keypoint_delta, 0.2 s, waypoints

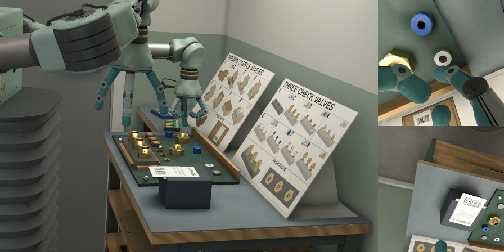R -104 316 1316, 0 100 0, 0 0 100, 142, tips 0 -82 147, 71 41 147, -71 41 147. L 26 513 2027, 0 100 0, -26 0 96, 9, tips 0 0 147, 16 -9 108, -17 -9 108. Base. Camera 572, 2 25 97, 100 -7 0

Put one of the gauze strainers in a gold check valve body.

R500500500 L502525501500499500500499500t500500500i500500500m500500500 B500500500
